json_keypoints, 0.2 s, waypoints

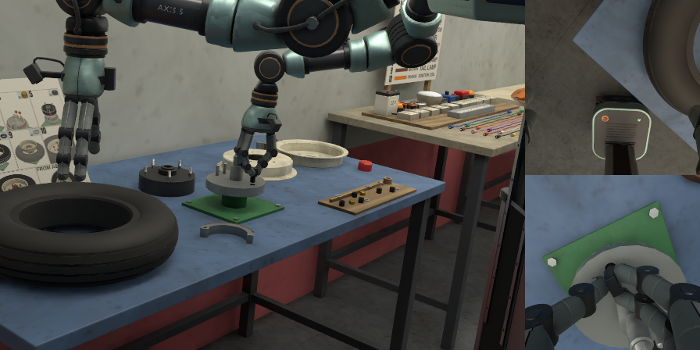R 369 -464 109, 6 3 -100, 88 47 7, 3, tips 0 -11 145, 12 10 147, -12 8 146. L 638 92 256, 0 0 -100, 0 -100 0, 126, tips 0 75 145, 12 -74 147, -12 -74 147. Base. Camera 426 1082 528, -5 -96 -27, -100 3 9
{"right": {"points": [362.0, -468.6, 228.5, 359.3, -469.8, 108.0, 379.5, -459.1, 109.6], "thumb": [0.0, -11.2, 145.3], "index": [11.5, 9.6, 146.7], "middle": [-11.5, 7.9, 146.4]}, "left": {"points": [638.6, 91.8, 376.1, 638.3, 18.9, 255.9, 638.2, 165.0, 256.2], "thumb": [0.0, 75.1, 145.4], "index": [11.5, -74.1, 146.5], "middle": [-11.5, -74.1, 146.5]}, "base": [0.0, 0.0, 0.000]}

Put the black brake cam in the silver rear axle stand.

{"right": {"points": [362.0, -467.7, 222.8, 360.6, -469.1, 102.4, 378.2, -459.7, 103.8], "thumb": [0.0, -9.1, 144.3], "index": [11.5, 5.6, 145.4], "middle": [-11.5, 7.2, 146.2]}, "left": {"points": [638.6, 91.8, 376.1, 638.3, 18.9, 256.0, 638.2, 165.0, 256.2]}, "base": [0.0, 0.1, 0.000]}
